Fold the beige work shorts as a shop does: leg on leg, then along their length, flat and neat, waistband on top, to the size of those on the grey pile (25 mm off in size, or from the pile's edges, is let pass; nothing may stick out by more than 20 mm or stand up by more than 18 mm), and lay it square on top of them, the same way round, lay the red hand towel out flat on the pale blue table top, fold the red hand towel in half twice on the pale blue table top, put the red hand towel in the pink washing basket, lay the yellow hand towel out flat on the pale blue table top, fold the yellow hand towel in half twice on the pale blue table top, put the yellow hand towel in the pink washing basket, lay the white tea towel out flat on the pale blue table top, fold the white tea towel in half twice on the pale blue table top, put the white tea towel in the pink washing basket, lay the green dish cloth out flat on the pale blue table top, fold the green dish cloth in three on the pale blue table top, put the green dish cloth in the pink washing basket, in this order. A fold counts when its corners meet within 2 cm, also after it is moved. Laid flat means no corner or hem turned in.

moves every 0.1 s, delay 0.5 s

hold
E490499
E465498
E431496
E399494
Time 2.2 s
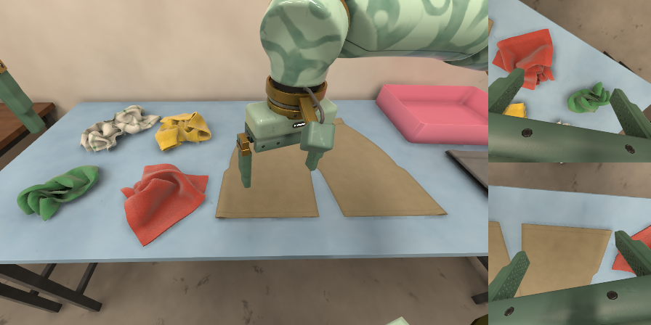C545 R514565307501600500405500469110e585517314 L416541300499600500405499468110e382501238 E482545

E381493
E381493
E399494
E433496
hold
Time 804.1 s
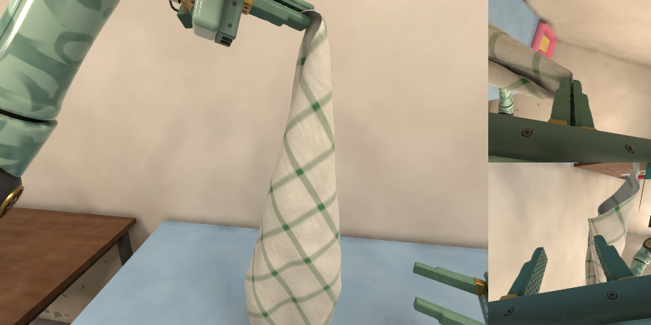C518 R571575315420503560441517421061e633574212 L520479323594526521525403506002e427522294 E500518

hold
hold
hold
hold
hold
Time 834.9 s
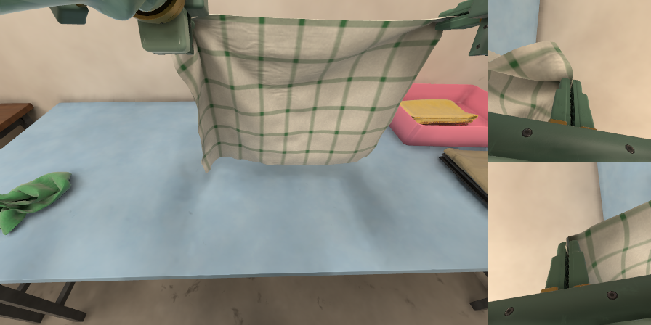C545 R576517344500537593500593463002e630521252 L478518344500538593500407538002e406511290 E500545

hold
hold
hold
hold
hold
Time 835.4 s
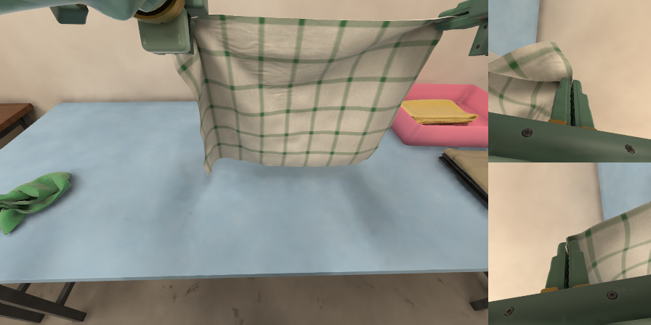C545 R576517344500537593500593463002e630521252 L478518344500538593500407538002e406511290 E500545

hold
hold
hold
hold
R495499505e496491505 L494499504
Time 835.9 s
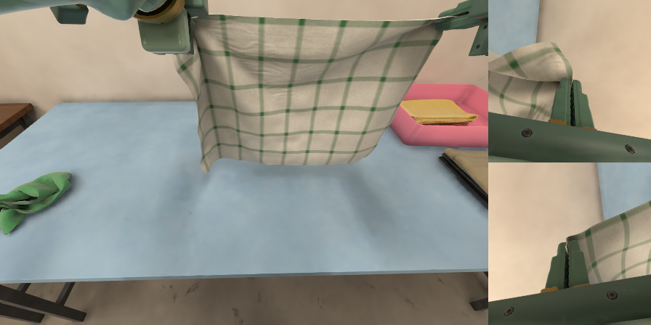C545 R576517344500537593500593463002e630521252 L478518344500538593500407538002e406511290 E500545

R489499511e494488510 L488500510
R481499517 L481500516
R477502523 L476502522499500500500
R475500526500499500500 L474500525
R475499525500499500500 L475499524500499500500
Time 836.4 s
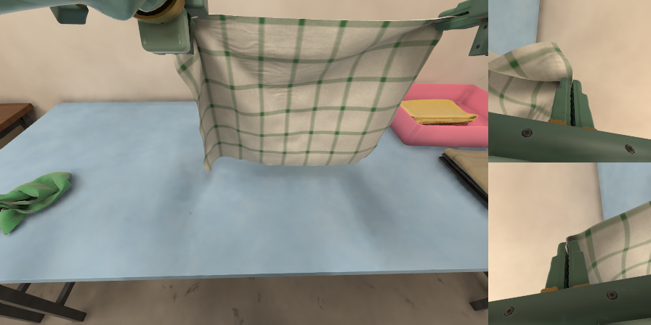C545 R576517344500537593500593463002e629520253 L478518344500538593500407538002e405511290 E500545

R476498524 L475499523
R477499524 L475499523
R476500525500499500500 L475500524
R476499525 L476500524499500499500
R477499525e475492521 L476500524
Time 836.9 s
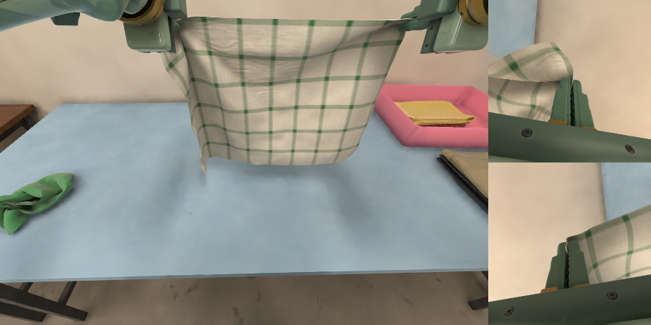C545 R565519357499538592500592462002e621516266 L467520355500539592500408539002e398520289 E500545

R477499525500500500500 L476499524500499500500
R476499525 L476500524
R476501525 L475501525
R476502526 L475503526501500500500
R475503526502500500500 L475504526
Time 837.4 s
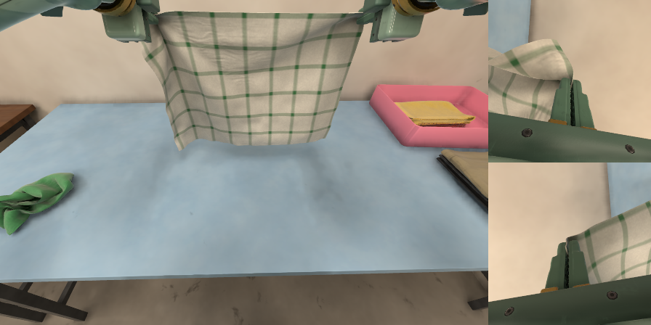C545 R554519369499539592500592461002e611513277 L455520367499539592500408539002e394524288 E500545

R476505525 L476505525
R477506525 L477506525501500499500
R480506526 L480506526
R482508527501499500500 L482508527501500500500
R485511529 L485511528
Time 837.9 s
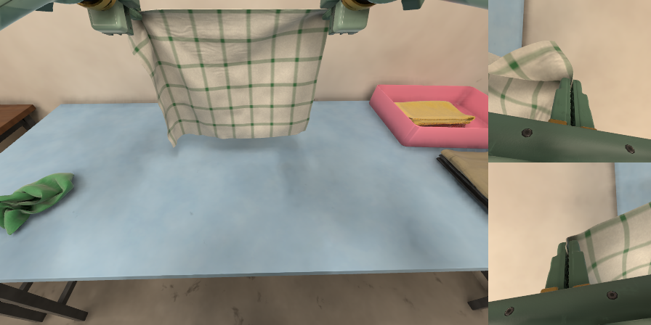C545 R539520385499539592500592461002e593512290 L441522383499539592500408539002e392529288 E500545

R489514528 L489514527
R496517516499500500500 L496517516499500500500e508503506
R504518501498500500500e502503501 L503519501497500500500
R515518484496500500500e523500495 L513517484496500500500
R521517473494500500500e534500491 L521518474494500500500
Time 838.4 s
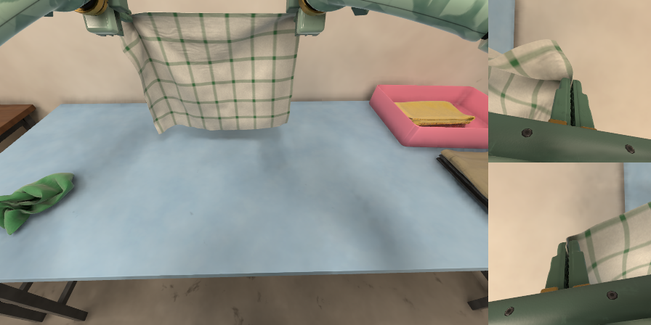C545 R528525399499538592501592462002e577516298 L430526398499538593500407538002e395532290 E500545

R522519471494500500500e534500490 L523519471493500500500
R521520473494500500500e531500489 L521520473493500500500
R519520474493500500500e529504489 L518521474494500500500
R518519474493500500500e525504490 L518520474494500500500
R517520473494500500500e522502490 L517520474493500500500
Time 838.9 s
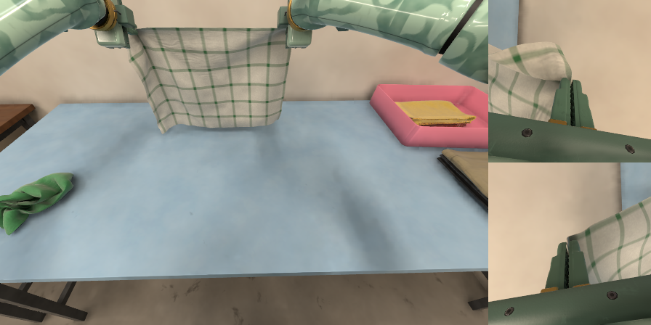C545 R528533403499541591501591459002e577518299 L430534401499541591500409541002e396533291 E500545

R516520474494500500500 L516520475493500500500
R513516479495500500500 L513517480495500500500
R510511485496500500500 L509512485496500500500
R505506492 L505506492
hold
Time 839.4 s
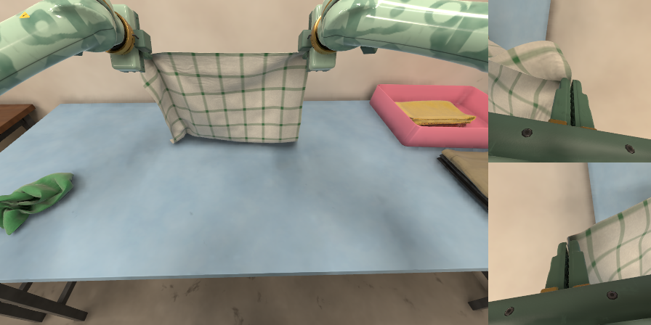C545 R540545387499552586501586448002e596520292 L442546386499551586500414551002e392536289 E500545

R500500499 L500500499
hold
hold
hold
hold
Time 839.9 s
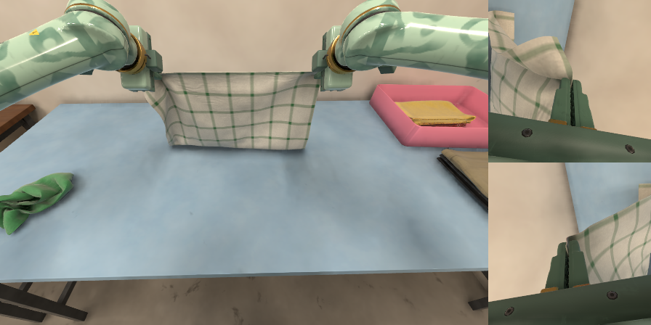C545 R545551380498557582501582443002e601521289 L446552378499557582500418557002e392537288 E500545

hold
hold
hold
hold
hold
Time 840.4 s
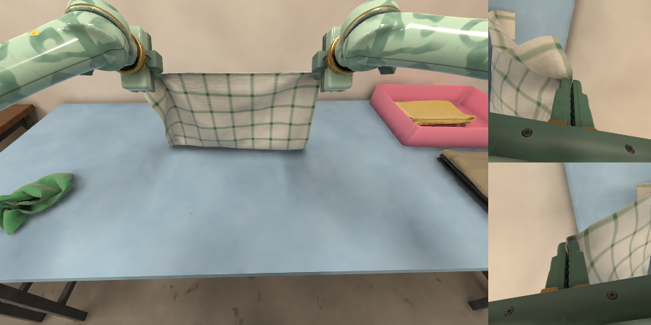C545 R545551379498557582501582443002e601521289 L446553378499557582500418557002e391537288 E500545

hold
hold
hold
hold
hold
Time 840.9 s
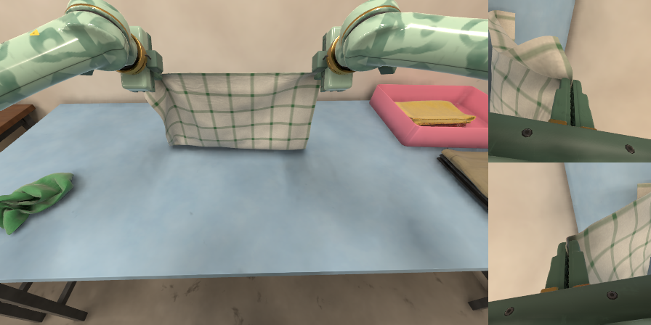C545 R545551380498557582501582443002e601521289 L446553378499557582500418557002e391537288 E500545

hold
hold
hold
hold
hold
hold
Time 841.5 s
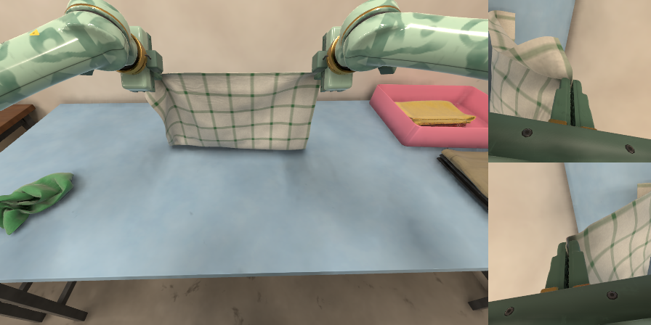C545 R545551380498557582501582443002e601521289 L446552378499557582500418557002e391537288 E500545

hold
R503503494499500500500e502496497 L503503494e500496497
R506507488498500499500 L507507488499499500500
R510511481497500500500 L510511481497500500500
R513518477496500500500 L513518477496500500500
R514518476496500500500 L513519477496500500500
R513517474495500500500 L513518475496500500500
R512517474495501500500 L512517474496500500500
R512518474496501500500 L512518475496499500500
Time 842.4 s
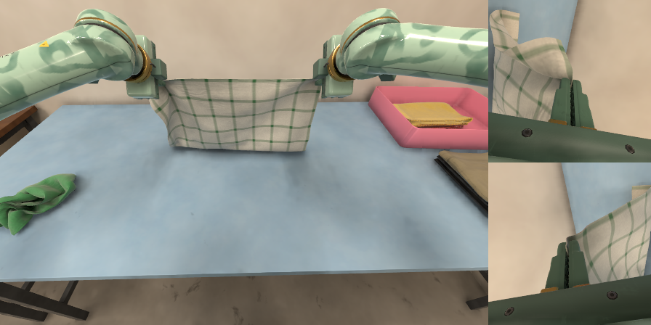C545 R547556376499559581501581441002e604523288 L449558375499559581499419559002e391539289 E500545

R512519475496500499500 L512519476496499500500
R512519475496500499500 L512520475496500500500
R511519475496500500500 L511520475496500500500
R510519475496500500500 L511520475496500500500
R510519475495500500500 L511520475496500500500
